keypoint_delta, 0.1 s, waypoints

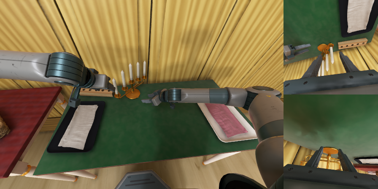R 36 582 507, -54 67 51, -68 0 -73, 60. L -182 364 381, 5 82 57, -100 0 9, 69. Base. Camera 641, 0 73 68, 100 0 0

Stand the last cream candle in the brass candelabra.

done
